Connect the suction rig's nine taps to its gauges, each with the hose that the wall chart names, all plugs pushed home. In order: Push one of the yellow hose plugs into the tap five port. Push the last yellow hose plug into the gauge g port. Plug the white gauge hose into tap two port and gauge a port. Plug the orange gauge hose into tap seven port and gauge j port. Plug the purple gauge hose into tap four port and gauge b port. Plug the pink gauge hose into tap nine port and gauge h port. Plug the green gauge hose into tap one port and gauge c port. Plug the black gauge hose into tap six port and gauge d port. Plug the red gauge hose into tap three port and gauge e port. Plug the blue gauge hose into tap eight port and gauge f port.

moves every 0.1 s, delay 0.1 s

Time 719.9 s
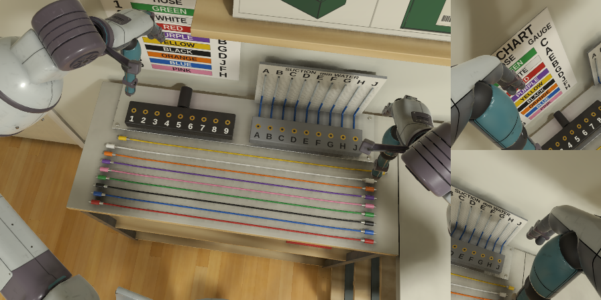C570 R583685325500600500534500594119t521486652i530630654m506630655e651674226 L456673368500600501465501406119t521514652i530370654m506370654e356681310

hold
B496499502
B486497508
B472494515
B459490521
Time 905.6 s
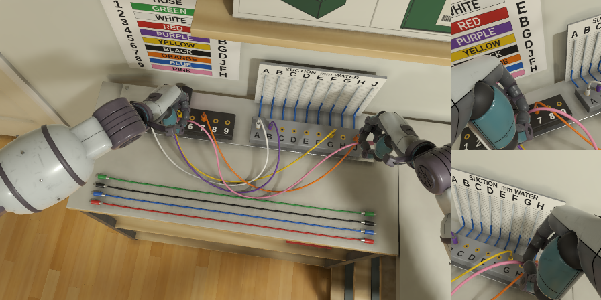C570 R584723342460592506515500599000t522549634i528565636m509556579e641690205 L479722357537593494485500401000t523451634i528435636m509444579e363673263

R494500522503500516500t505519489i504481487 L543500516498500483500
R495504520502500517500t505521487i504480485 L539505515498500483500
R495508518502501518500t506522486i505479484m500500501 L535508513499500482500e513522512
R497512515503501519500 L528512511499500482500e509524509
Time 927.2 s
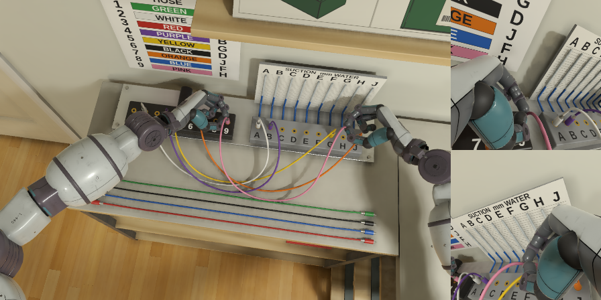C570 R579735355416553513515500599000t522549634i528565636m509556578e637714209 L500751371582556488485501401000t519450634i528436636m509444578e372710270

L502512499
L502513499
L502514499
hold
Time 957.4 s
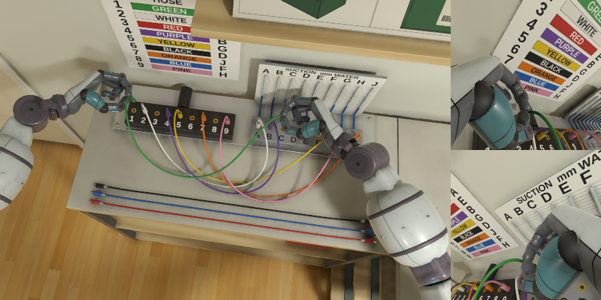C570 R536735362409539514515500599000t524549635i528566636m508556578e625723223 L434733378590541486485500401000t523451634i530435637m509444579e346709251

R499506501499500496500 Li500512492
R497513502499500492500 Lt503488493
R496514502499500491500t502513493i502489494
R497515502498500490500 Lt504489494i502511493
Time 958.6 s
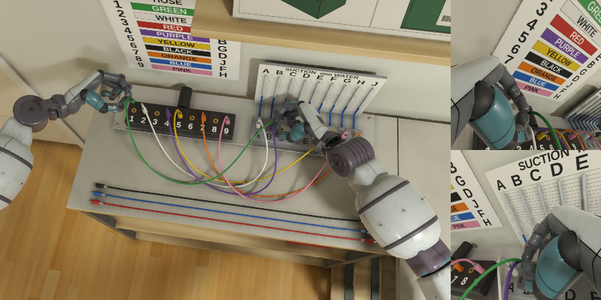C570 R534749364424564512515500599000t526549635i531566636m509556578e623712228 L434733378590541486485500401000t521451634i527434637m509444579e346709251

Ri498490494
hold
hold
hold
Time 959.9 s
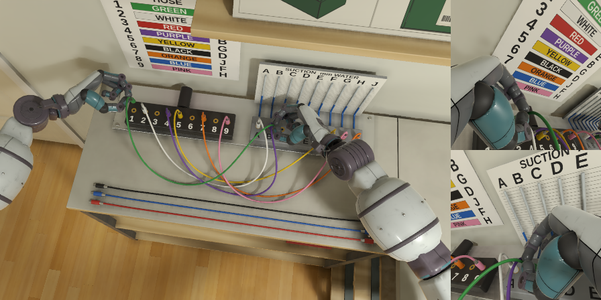C570 R534750362424564512515500599000t524549634i530566636m509556578e624713227 L434733378590541486485500401000t521451634i528434637m509444579e346709251

R501505501
R501504501
R502504501
R502504500
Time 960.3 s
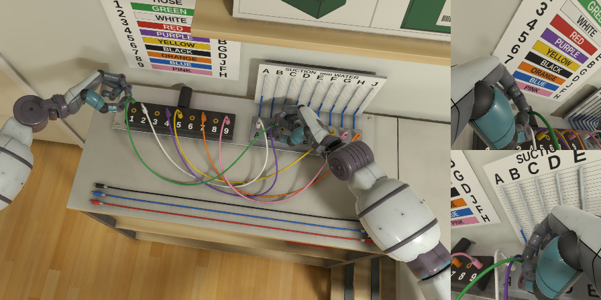C570 R535752362424564512515500599000t524549634i530566636m509556578e624714227 L434733378590541486485500401000t521451634i528434637m509444579e346709251

R502503500t502513493i501488493
R504501501500500502500
R506500503500500503500t501515491i499487491
R506499503500500503500t499512493i495491494
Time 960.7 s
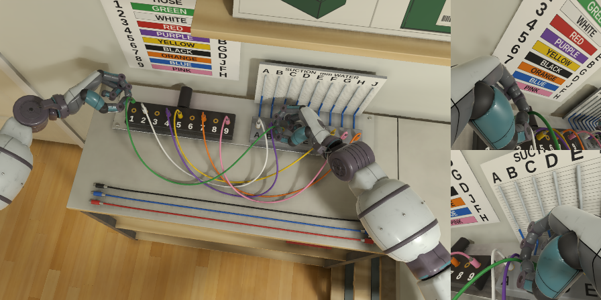C570 R536753362423563512515500599000t527549635i535565636m509556578e624716226 L434733378590541486485500401000t521451634i528434637m509444579e346709251

R506498503500500504500t499513493
R507499503501500504500t502513492i499488492
R507501502501500503500t503512493i501488493
R507500502501500503500i503489494
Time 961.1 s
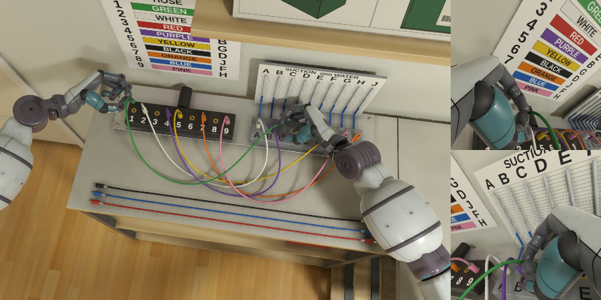C570 R538752363420559512515500599000t522550634i527566636m509556578e624718226 L434733378590541486485500401000t521451634i528434637m509444579e346709251

R506500502500500504500
R504501502
Rt501512493
Ri497490494
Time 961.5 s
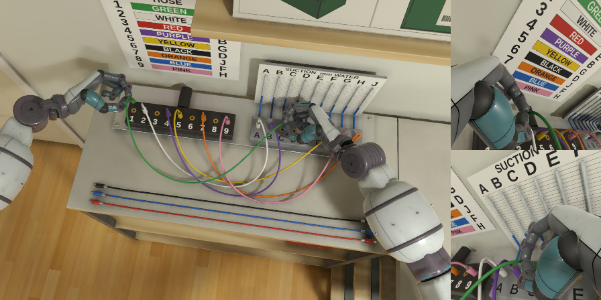C570 R541752364418556512515500599000t525549634i533565636m509556578e624721225 L434733378590541486485500401000t521451634i528434637m509444579e346709251

hold
hold
hold
R500502500
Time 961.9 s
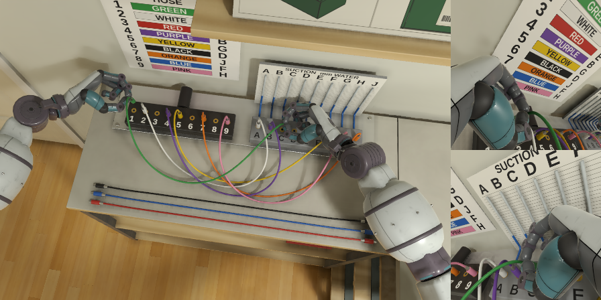C570 R541752364418556512515500599000t525549634i532565636m509556578e624721225 L434733378590541486485500401000t522451634i528434637m509444579e346709251

R500503500
R500504500
R500504500t501513493i498489493
hold
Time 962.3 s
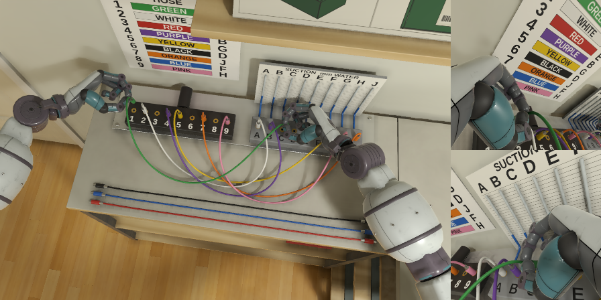C570 R541753364418556513515500599000t524549634i531566636m509556578e624722225 L434733378590541486485500401000t522451634i528434637m509444579e346709251

hold
Rt503515491i501486491
Rt503512493i501489493
R500499500t504514492i502487492
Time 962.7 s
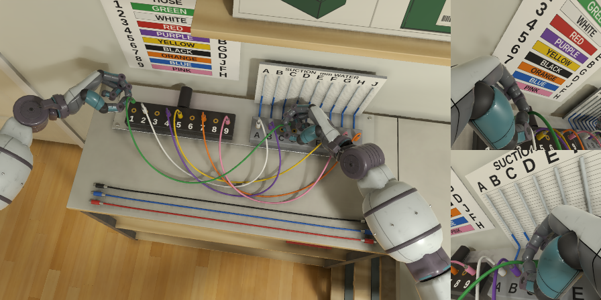C570 R541753364418556513515500599000t522550634i528566636m509556578e624722225 L434733378590541486485500401000t522451634i528434637m509444579e346709251

R499489500500500502500t503512493i501489493e502494499
R498477499501500504500e503491499
R496469497501500507500 Le501504501
R494467495501500510500
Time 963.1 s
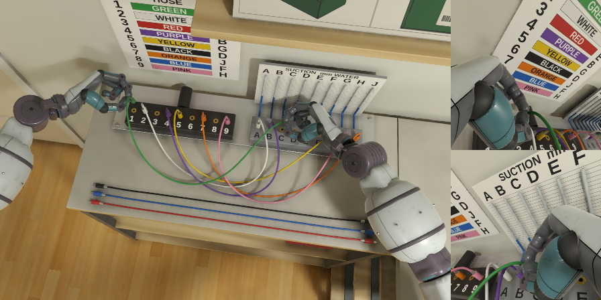C570 R540745364415551513515500599000t522550634i527566636m509556578e625719224 L434732378590540486485500401000t522451634i528434637m509444579e346710251

R493472495502500511500
R493480495502500510500t504513493i502488493
R496490497501500506500t505515491i503486491
Rt504514492i503487492
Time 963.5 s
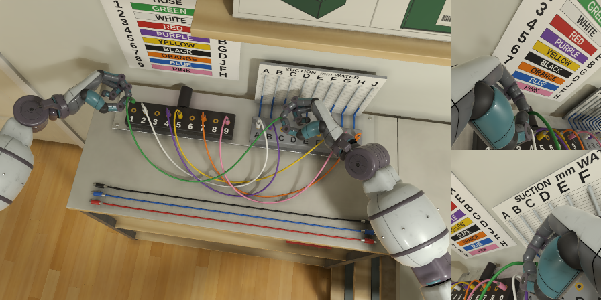C570 R537735362409540514516500599000t522550634i527566636m509556578e626722222 L434733378590541486485500401000t522451634i528434637m509444579e346710251

R499499500500499501500t504512493i502489493
hold
hold
hold
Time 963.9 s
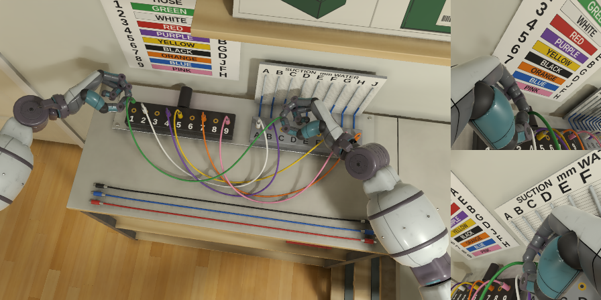C570 R536735362409539514515500599000t522549634i527566636m509556578e626723222 L434733378590541486485500401000t522451634i528434637m509444579e346710251

hold
R503507499498500496500
R506515498496501493500
R506517498496501492500t504513493i502488493
R504518498496500492500t504512493i502489493
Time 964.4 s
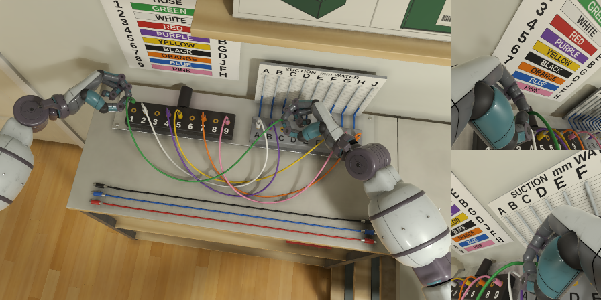C570 R539740361412546513516503599000t522549634i527566636m509556578e626719222 L434733378590541486485500401000t522451634i528434637m509444579e346710251

R502519499497500494500t504514492i503487492e500494502
R500518500498500497500t505516490i503485490e499499502
R495513500t504512493i502489493m500500499e497501504
R490507501e496500504
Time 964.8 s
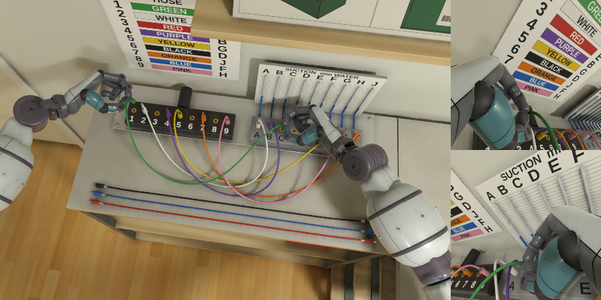C570 R539747361415551511516506599000t522550634i528566636m509556578e626718223 L434733378590541486485500401000t522451634i528434637m509444579e346711251

R487502502e495498506
R488501501m500500501
R494502501
R500502500
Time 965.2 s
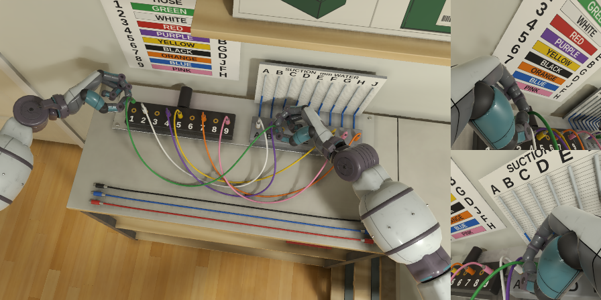C570 R534749361415552511516506599000t522549634i527566636m509556578e624718225 L434733378590541486485500401000t522451634i528434637m509444579e346710251

hold
hold
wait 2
R500501501
R499502501
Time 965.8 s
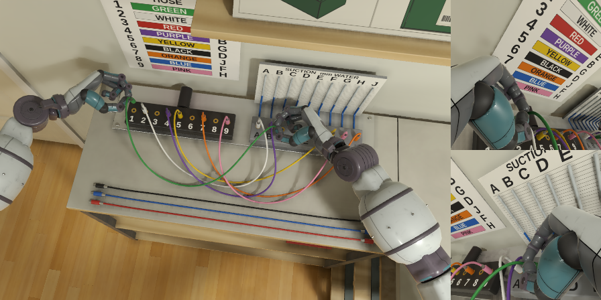C570 R534749361415552511516505599000t522549634i528566636m509556579e624719225 L434733378590541486485500401000t522451634i528434637m509444579e346710251

R499505501
R500507500
R501507500
R502505501
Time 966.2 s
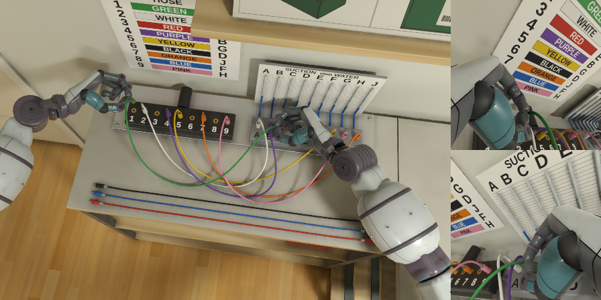C570 R534751362415552511516505599000t522549634i528566636m509556579e624720225 L434733378590541486485500401000t522451634i528434637m509444579e346710251

R502504501
R502504501t504513493i502488493
R502503501
R502504501t505515491i503486491
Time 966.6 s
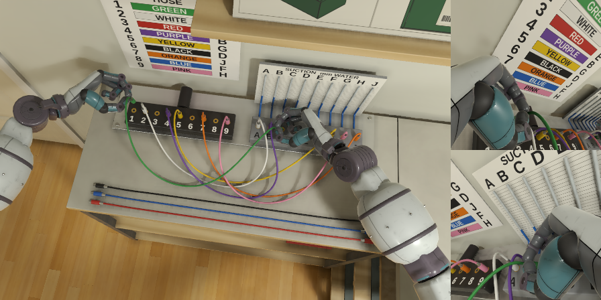C570 R535752362415551511516505599000t522549634i528566636m509556579e624721225 L434732378590541486485500401000t522451634i528434637m509444579e346710251

Rt505517490i504484490
Rt505519488i504483488
Rt506522487i505481487
Rt506524485i505479485
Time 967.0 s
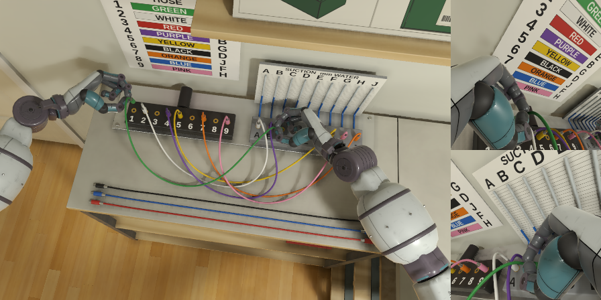C570 R535752362415552511516505599000t522549634i528565636m509556579e624721225 L434732378590541486485500401000t522451634i528434637m509444579e346710251

hold
R503504501
R503505501
hold
R503505502
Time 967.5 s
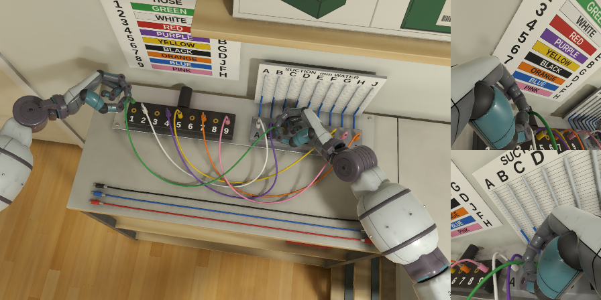C570 R535753362415552511516505599000t522549634i528565636m509556579e624721225 L434732378590540486485500401000t522451634i528434637m509444579e346710251

R505503503500500499500
R508502503501500498500
R509502503501500498500
R509502504501500498500
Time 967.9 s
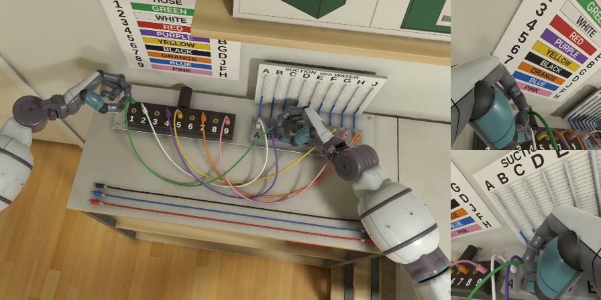C570 R536752363416553511516503599000t522549634i528565636m509556579e624721225 L434732378590540486485500401000t522451634i528434637m509444579e346710251

R509503504501500498500
R509504504501500498500 Lt504492496i502508495
R508504504501500498500 Lt503495497i501506496m500501502
R507505503501499498500 Lt503495498m500501505
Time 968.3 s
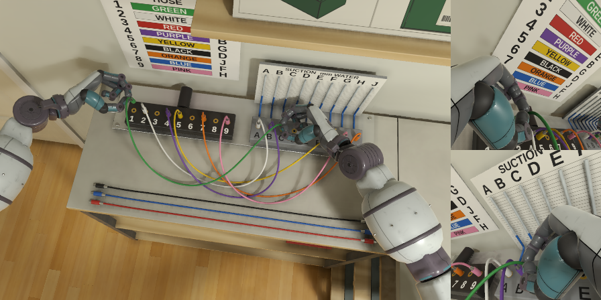C570 R540751364418555513516501599000t522549634i528565636m509556579e624721225 L434732378590541486485500401000t522451634i528434637m509444579e346710251

R504505502 Lm500501506
Rt506522486i505481486 Lm500501505
Rt505520488i504483488m500499501
Rt505517490i503485490 Lm500500502
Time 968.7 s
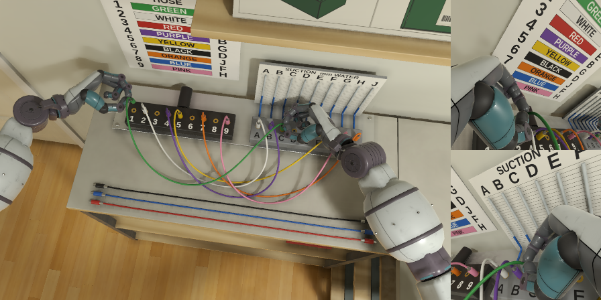C570 R540751364418556512515500599000t522549634i528565636m509556579e624721225 L434732378590541486485500401000t522451634i527434637m509446585e346710251

Rt504514492i502488492m500499502
R501505501t504512494i502490494m500499503
R501508501t502509495i499493495m500499504
R500511501t501506497i497496497m500499504
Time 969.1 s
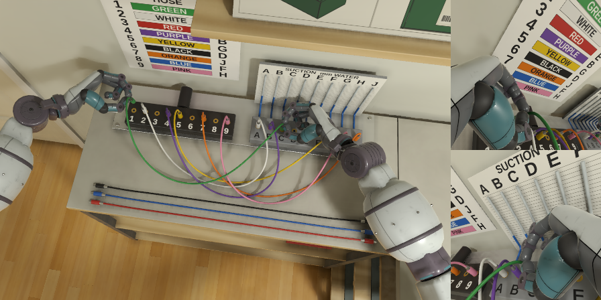C570 R541752364418556512515500599000t523549634i529565637m509555582e624721225 L434732378590541486485500401000t522451634i527434637m509445586e346710251

R500515500t502506497m500500504 L500501501
R500516500m500500504
hold
R499512500m500500502
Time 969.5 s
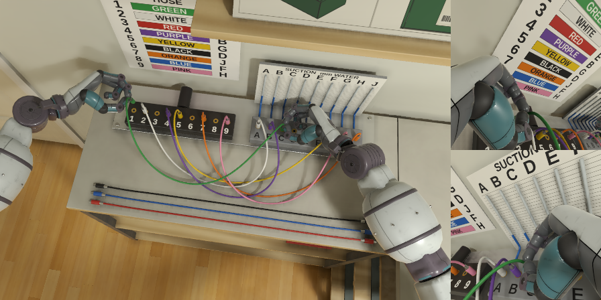C570 R541753364418556513515499599000t522549634i528566636m508554587e623722225 L434732378590541486485500401000t522451634i527434637m509445586e346710251

R499513500
hold
R500514500
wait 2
R499510501
R499506501
R500502500
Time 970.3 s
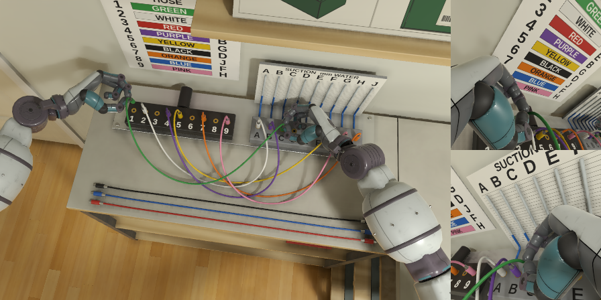C570 R541753364418556513515499599000t522549634i529566636m508554588e623722225 L434732378590541486485500401000t522451634i527434637m509445586e346710251

R500500500
R499500500500500500500
R499500500m500500501
hold
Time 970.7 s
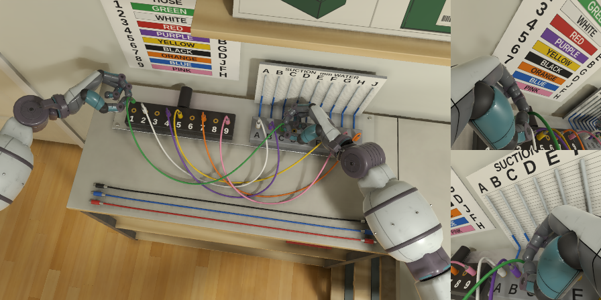C570 R541753364418556512515500599000t522549634i528566636m508554588e624722225 L434733378590541486485500401000t522451634i527434637m509445586e346710251

hold
Rt503505498i500496498
Rt502500498i499501498m500500502
Rt503494499i499507499m500500504
Rt502493500i499508499m500500503
Rt501493500i499508500m500500502
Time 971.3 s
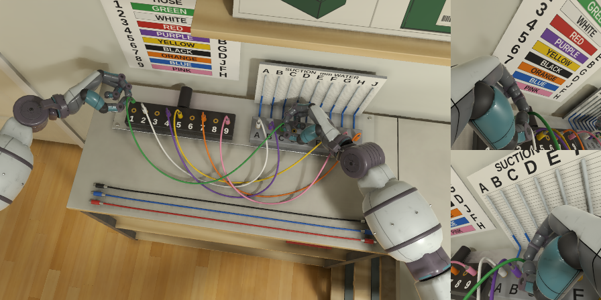C570 R541753364418556512515500599000t524545633i527572635m508554592e624722225 L434733378590541486485500401000t522451634i527434637m509445586e346710251

Ri499504500m500500501
Rt500499500
hold
R501498500
R503494500
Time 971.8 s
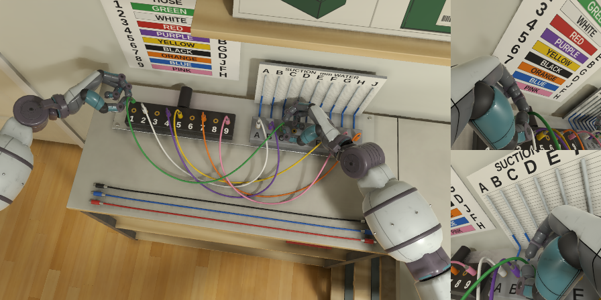C570 R541753364418556512515500599003t524542633i527575635m509554593e624722225 L434733378590541486485500401000t522451634i527434637m509445586e346710251

R504487499500500501500
R504481498500500504500
R501476496501500507500
R495473495502500510500e504501495
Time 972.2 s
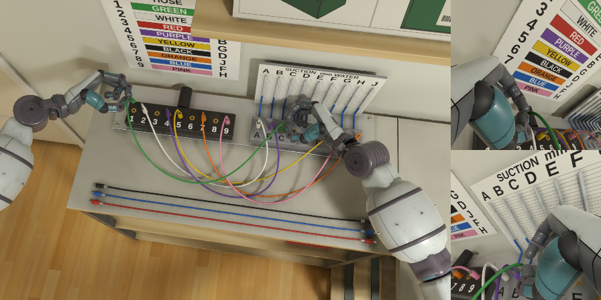C570 R542746364416553513515500599003t524542633i527575635m509554593e625721223 L434733378590541486485500401000t522451634i527434637m509445586e346710251

R489475495501500511500e503502496
R486480496501501509500
R488489497501500506500
hold
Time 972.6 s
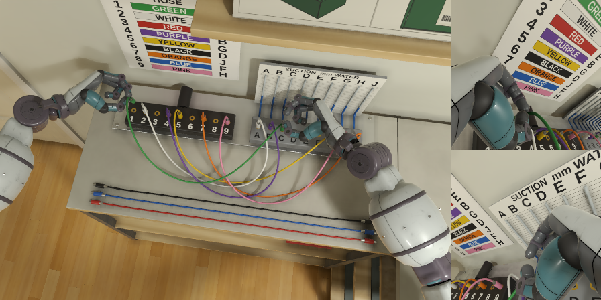C570 R537736362410541514516500599003t524542633i527575635m509554593e626722222 L434733378590541486485500401000t522451634i527434637m509445586e346711251

hold
R500499500500500501500
hold
L500503500501500503500
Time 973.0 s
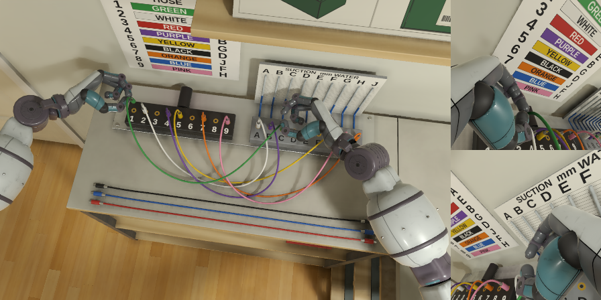C570 R536735362409539514515500599003t524542633i527576635m509554593e626723222 L434733378590541486485500401000t522451634i527434637m509445586e346711251

L501507500501500509500
L502510499502500513500
L503510499502500515500
L503511499502500515500
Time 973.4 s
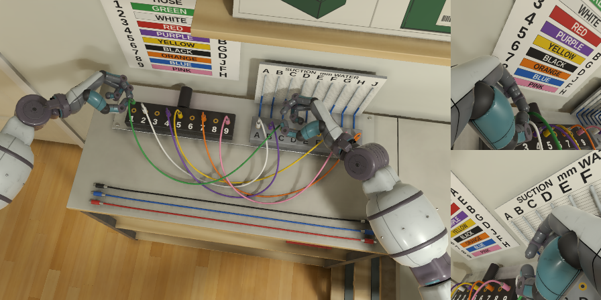C570 R536735362409539514515500599003t524542633i527576635m509554593e626723222 L434737378584553487485500401000t521451634i527434637m509445586e346706252

L502511499502500515500e501482503
L502512499502501515500m500500501e502481503
L502511499502500514500e503483504
L503512499502500514500e504485505
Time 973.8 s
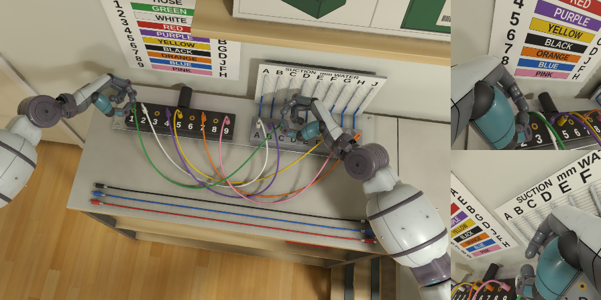C570 R536735362409539514515500599003t524542633i527576635m509554593e626723222 L435742378571570489485500401000t522451634i527434637m509445587e347699253

L503512499502500515500e505485506
R500502500 L502510500501500512500m500500501e504489504
L501503500501500506500e502493502
L499501500
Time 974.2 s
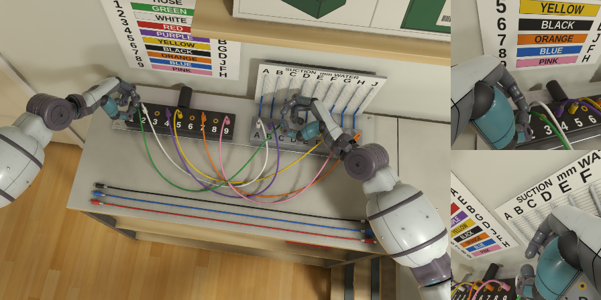C570 R536735362409539514515500599003t524542633i527576635m509554593e626723222 L435748377557582491485500401000t522451634i527434637m509446588e348695254

hold
Lt503494497m500500499
Li501507496m500500498
Lt503495498i501505497
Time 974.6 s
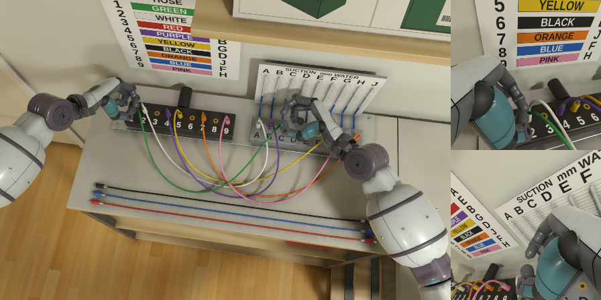C570 R536735362409539514515500599003t524542633i527576635m509554593e625723222 L435747377556582492485500401000t522451634i527434637m509446587e348694254

L500499500
hold
hold
Lm500500501
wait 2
L501500500
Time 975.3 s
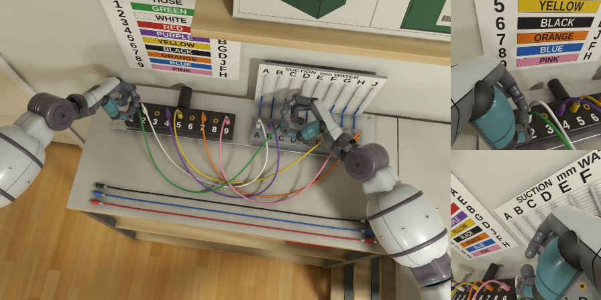C570 R536735362409539514515500599003t524542633i527576635m509554593e625723222 L435747377556582492485500401000t522451634i527434637m509446587e348694254

L502501500
L501504500
L499507500
L499506501
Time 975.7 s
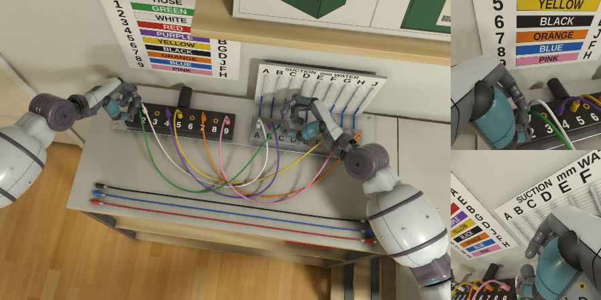C570 R536735362409539514515500599003t524542633i527576635m509554593e626723222 L435749377556582492485500401000t522451634i527434637m509446587e348695254

L499505501
L499504501
L498503501
L498503501
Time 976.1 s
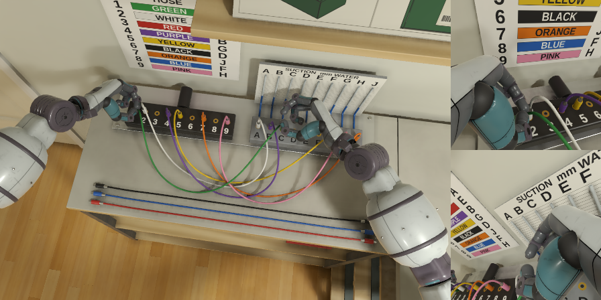C570 R536735362409539514515500599003t524542633i527576635m509554593e625723222 L435750378557582492485500401000t522452634i528434637m509446587e349696255

L498503501500500499500i501505497
L497503502499500493500
L495502503498500488500
L493502504497500485500m500500501
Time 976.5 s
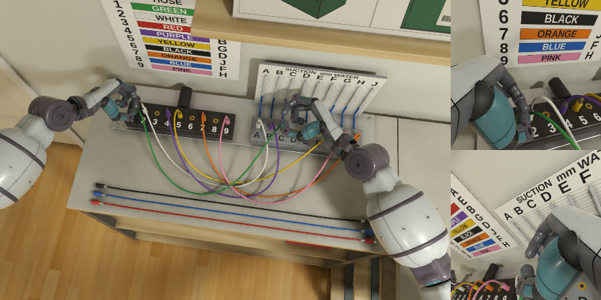C570 R536735362409539514515500599003t524542633i527576635m509554593e626723222 L434750379563577490485500401000t523452635i528436635m509446587e348700254

L493502504497500484500e500521498
L494503504498500484500e501521499
L494503504498500484500m500500501
L494504503498500484500t501493496i501505497
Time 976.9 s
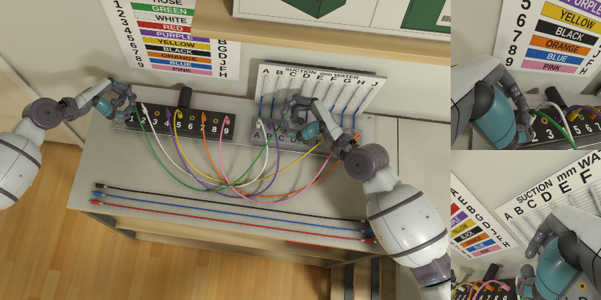C570 R536735362409539514515500599003t524542633i527575635m509554593e625723222 L432749380579560487484500401000t523452635i528436635m509446588e348709253

L495504503498500484500
L495505503498500484500t501492496i501506497m500500499e506532498
L496505504498499485500e508533499
L497505502498500491500t501493497i501504498e506522499
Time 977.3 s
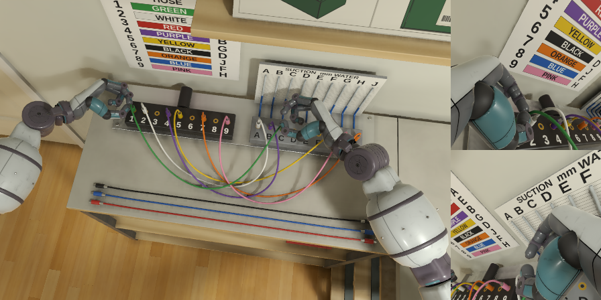C570 R536735362409539514515500599003t524542633i527575635m509554593e625723222 L430749381590540486485501401000t523452635i528436635m509446587e351721253

L499503501499500496500t501494497
Lm500500501
hold
hold
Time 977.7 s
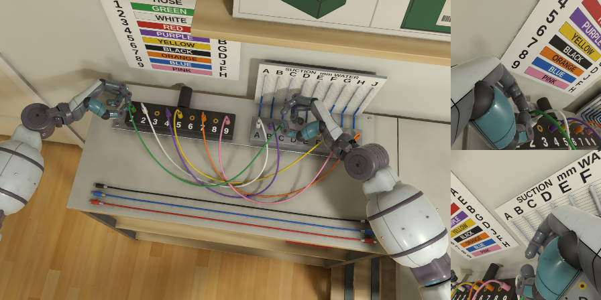C570 R536735362409539514515500599003t524542633i527576635m509554593e625723222 L430750381592537486485500401000t524452635i528436636m509446588e351724253

L501503500
L501508500
L501513501
L501514501
